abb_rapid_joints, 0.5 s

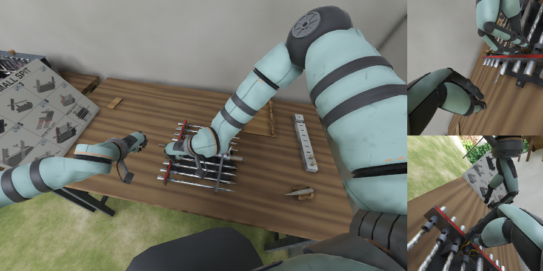R joints 109 35 -131 116 -6 -35 134, 418 -2 113, 17 13 -98, 47 86 20, 0, tips 7 39 103, 17 37 104, 3 45 107. L joints 55 55 -67 122 38 -66 63, 476 99 141, 35 5 -93, -70 67 -23, 3, tips 13 -32 105, 18 -47 105, 3 -47 105. Torso joints 291. Base. Camera 111 -19 613, 60 -17 -78, -25 -97 2
T_ROB_R: MoveAbsJ [108.9,35.3,-130.6,116.5,-6.0,-35.1,134.0], vmax, fine, tool0;
T_ROB_R: g_MoveTo 0.0;
T_ROB_R: Set_thumb [6.7,38.9,103.4];
T_ROB_R: Set_index [17.1,37.1,103.7];
T_ROB_R: Set_middle [2.6,45.3,106.6];
T_ROB_L: MoveAbsJ [55.5,55.2,-67.0,122.2,38.1,-65.6,63.4], vmax, fine, tool0;
T_ROB_L: g_MoveTo 2.8;
T_ROB_L: Set_thumb [12.8,-31.7,104.7];
T_ROB_L: Set_index [17.8,-46.7,105.0];
T_ROB_L: Set_middle [3.4,-47.5,105.1];
Set_torso [290.8];
Set_base [0.0,0.0,0.0];

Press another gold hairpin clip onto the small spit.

T_ROB_R: MoveAbsJ [108.2,35.2,-130.5,116.2,-6.3,-35.3,133.9], vmax, fine, tool0;
T_ROB_R: Set_thumb [12.7,41.9,103.4];
T_ROB_R: Set_index [17.1,38.1,104.7];
T_ROB_R: Set_middle [3.6,40.3,104.6];
T_ROB_L: g_MoveTo 3.2;
T_ROB_L: Set_thumb [13.6,-31.7,104.6];
T_ROB_L: Set_index [17.8,-46.8,105.0];
T_ROB_L: Set_middle [3.3,-46.8,105.5];
Set_base [0.0,0.1,0.0];
